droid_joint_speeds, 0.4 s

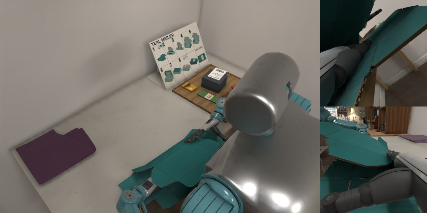R joints 12 46 -23 84 111 -77 -50, 315 -229 832, -50 49 -71, 54 82 18, 96, tips 75 -29 98, 24 149 90, 4 160 93. L joints 13 26 -32 87 90 -56 -83, 365 73 766, 5 -42 -90, -10 90 -43, 30, tips 55 -104 74, 27 -144 96, 5 -154 102. Torso joints 344. Base. Camera -54 513 1818, 50 -54 -67, -73 -68 0

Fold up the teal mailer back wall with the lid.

[-0.09, 0.01, 0.03, 0.04, 0.01, 0.07, 0.00, 0.00, 0.000, 0.000, 0.000, -0.008, -0.021, 0.028, 0.002, 0.009, -0.007, 0.00, 0.00, 0.00, 0.00, 0.00, 0.00, 0.00, 0.85, 0.000, 0.000, 0.000, 0.000, 0.000, 0.000, 0.000, 0.000, 0.000, 0.000, 0.000, 0.000, 0.000]
